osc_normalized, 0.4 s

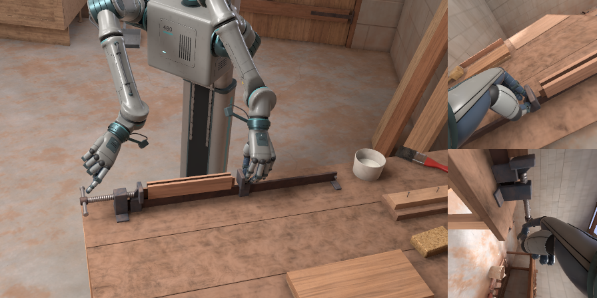R 656 56 52, 51 -51 -69, 80 57 18, 0, tips 32 78 95, 29 110 116, 5 29 74, -8 26 69, -19 28 64. L 415 433 72, 15 -13 -98, -68 -73 -1, 12, tips 15 -34 122, 21 -60 122, 4 -61 123, -12 -62 120, -28 -64 108. Camera 1522 898 1062, -72 -35 -60, -49 87 8

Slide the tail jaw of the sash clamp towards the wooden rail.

[0.000, 0.000, 0.000, 0.000, 0.000, 0.000, 1.00, 0.000, 0.000, 0.000, 0.000, 0.000, 0.000, 0.000, 0.000, 0.000, 0.000, 0.000, 0.000, 0.000, 0.000, 0.000, 0.024, -0.024, 0.002, 0.000, 0.000, 0.000, 0.73, 0.000, 0.000, 0.000, 0.008, -0.006, 0.000, 0.000, 0.000, 0.000, 0.000, 0.000, 0.000, 0.000, 0.000, 0.000]
